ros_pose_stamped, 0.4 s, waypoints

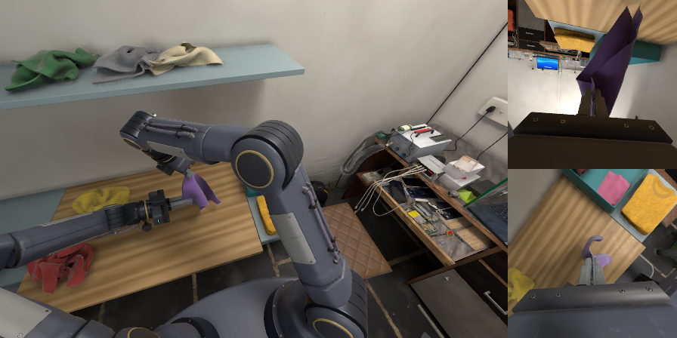R 505 77 1109, 22 -22 -95, -70 -71 0, 2. L 477 103 1002, 20 -95 -25, 98 21 0, 5. Base. Camera 50 -20 1572, 65 -19 -73, -28 -96 0
right_pose: {position: {x: 0.5049, y: 0.0767, z: 1.1089}, orientation: {x: 0.915, y: -0.374, z: 0.142, w: 0.060}}
right_gripper: {position: 0.0020}
left_pose: {position: {x: 0.4768, y: 0.1030, z: 1.0022}, orientation: {x: 0.496, y: 0.616, z: -0.386, w: 0.475}}
left_gripper: {position: 0.0055}
base: {forward: 0.0000, left: 0.0000, turn_left: 0.000}

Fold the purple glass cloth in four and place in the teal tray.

right_pose: {position: {x: 0.5042, y: 0.0769, z: 1.1085}, orientation: {x: 0.915, y: -0.374, z: 0.142, w: 0.060}}
right_gripper: {position: 0.0000}
left_pose: {position: {x: 0.4770, y: 0.1030, z: 1.0023}, orientation: {x: 0.497, y: 0.614, z: -0.387, w: 0.476}}
left_gripper: {position: 0.0000}
base: {forward: -0.0004, left: 0.0000, turn_left: 0.000}
